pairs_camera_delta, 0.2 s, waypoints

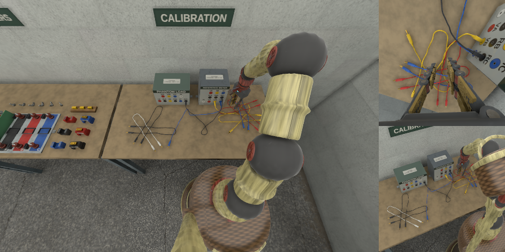R 304 -145 967, 0 46 89, -47 -78 41, 26. Base. Camera 925, 0 -47 -88

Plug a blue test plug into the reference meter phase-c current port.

position x=+19 y=+14 z=-3 rotation rx=-0.3 ry=+9.8 rz=+18.5 grip=+9 | base forward=+0 left=+0 turn_left=+0.0
